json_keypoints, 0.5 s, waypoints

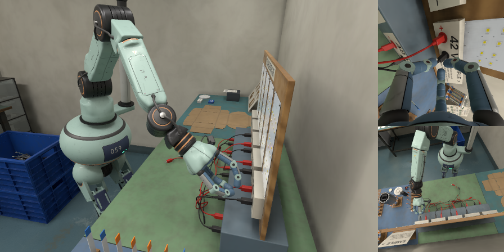R 699 -120 189, 77 16 -62, 61 -46 65, 15, tips 0 -18 145, 12 7 144, -13 8 144. Base. Camera 860 -543 556, -52 75 -40, 82 57 -1
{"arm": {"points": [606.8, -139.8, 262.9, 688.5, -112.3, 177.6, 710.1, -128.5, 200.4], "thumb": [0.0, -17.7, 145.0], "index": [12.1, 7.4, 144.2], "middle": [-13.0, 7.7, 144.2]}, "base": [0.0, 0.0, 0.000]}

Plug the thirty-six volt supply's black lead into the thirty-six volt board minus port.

{"arm": {"points": [542.5, -91.8, 296.1, 606.6, -97.9, 192.7, 638.0, -96.4, 220.7], "thumb": [0.0, -19.1, 147.1], "index": [16.3, 9.0, 146.8], "middle": [-16.9, 10.0, 146.9]}, "base": [0.2, 0.0, 0.000]}
